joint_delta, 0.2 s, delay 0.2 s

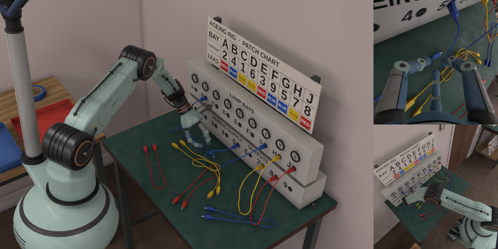R joints -25 64 75 127 -57 29, 578 102 813, 20 -62 -76, -84 -51 19, 24, tips 0 -20 146, 17 10 146, -17 10 147. Torso joints 312. Base. Camera -317 -1074 2090, 44 64 -63, 82 -57 0

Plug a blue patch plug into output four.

R526534490476525514499t500500500i499500500m500500500
